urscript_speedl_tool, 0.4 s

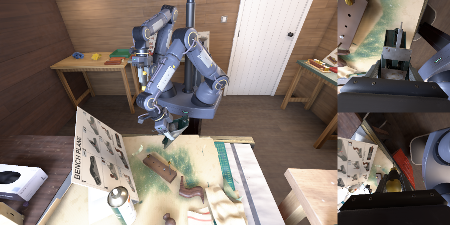R -153 353 788, -5 97 -25, 55 23 80, 32. L -10 533 565, 43 89 14, 5 -18 98, 70. Base. Camera 670, -3 59 80, 100 5 0

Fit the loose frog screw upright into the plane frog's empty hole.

speedl(in_tool([0.000, 0.000, 0.000, 0.00, 0.00, 0.00]), a=5) # right
rq_move(254) # right
speedl(in_tool([0.023, 0.009, -0.015, 0.08, -0.22, -0.05]), a=5) # left
rq_move(115) # left
set_base([0.000, 0.000, 0.000])
